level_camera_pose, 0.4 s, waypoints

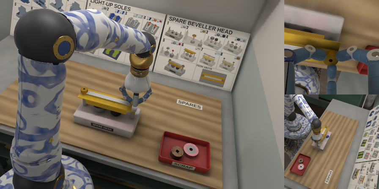R 46 586 581, 0 100 0, 84 0 -54, 21, tips 0 -19 132, 15 9 131, -16 10 132. Base. Camera 721, 9 67 73, 99 -13 0
R512647395500600500584500446021t500500500i500500500m500500500 B500500500

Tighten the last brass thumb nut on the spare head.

R512646395500600500548500412005t500515489i481489484m520486482
